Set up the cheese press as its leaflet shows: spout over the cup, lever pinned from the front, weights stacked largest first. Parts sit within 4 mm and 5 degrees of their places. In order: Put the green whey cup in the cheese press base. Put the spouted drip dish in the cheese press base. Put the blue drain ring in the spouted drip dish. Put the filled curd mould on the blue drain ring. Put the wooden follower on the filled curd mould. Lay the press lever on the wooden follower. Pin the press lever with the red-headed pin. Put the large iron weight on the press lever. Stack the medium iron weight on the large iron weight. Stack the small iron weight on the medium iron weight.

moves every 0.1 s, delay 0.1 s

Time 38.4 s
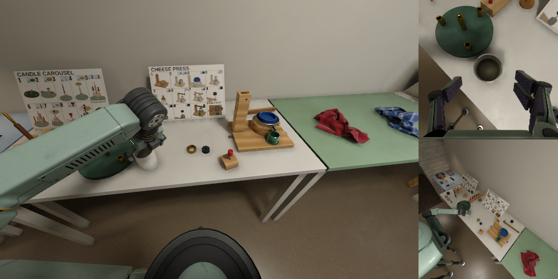C543 R441594339462587532564500577101e411552247 E494543

hold
hold
hold
R497508503
R493516506
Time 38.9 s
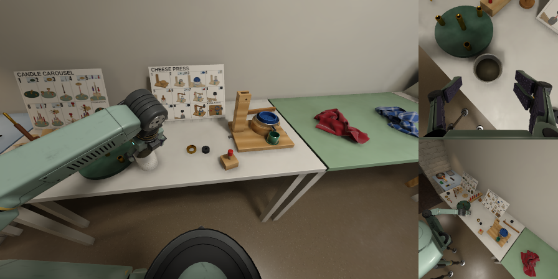C543 R441595339461586532564500577101e411552247 E494543

R491521507
R491522507
R490521508500499500500
R491520508
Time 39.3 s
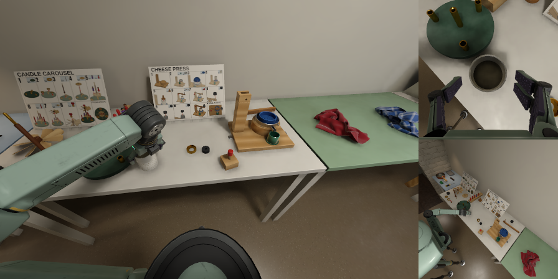C543 R437604342461587532564500577101e410556248 E494543

R492517506
R493514505500500500464
R496508503
R499503501
